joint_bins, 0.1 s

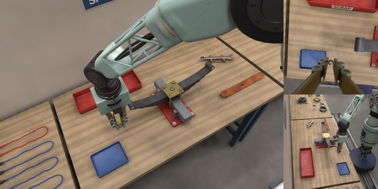R joints -36 38 96 1 45 39, 686 475 194, 1 2 -100, -7 -100 -2, 18. Torso joints 158. Base. Camera 224 538 960, 57 -23 -79, -48 -87 -9

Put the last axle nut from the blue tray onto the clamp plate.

134 122 132 130 130 124 0 128 128 128 128
